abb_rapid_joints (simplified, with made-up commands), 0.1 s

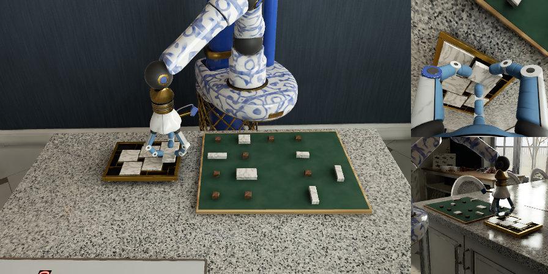R joints 20 45 -47 98 40 56 -60, 353 -388 43, 1 1 -100, 92 -38 1, 36, tips 0 -23 132, 25 13 133, -24 12 133. Torso joints 523. Base. Camera 1227 -547 694, -79 25 -56, 33 94 -5
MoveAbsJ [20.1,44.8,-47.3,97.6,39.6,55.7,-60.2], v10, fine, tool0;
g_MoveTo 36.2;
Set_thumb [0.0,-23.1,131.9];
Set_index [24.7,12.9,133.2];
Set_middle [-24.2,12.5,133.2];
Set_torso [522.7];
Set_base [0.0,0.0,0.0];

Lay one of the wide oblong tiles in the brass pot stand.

MoveAbsJ [20.6,44.9,-46.7,97.9,40.1,55.1,-60.9], v40, fine, tool0;
g_MoveTo 21.2;
Set_thumb [0.0,-20.2,130.6];
Set_index [11.7,8.9,126.2];
Set_middle [-11.3,9.9,126.7];
Set_base [0.2,-0.2,0.0];
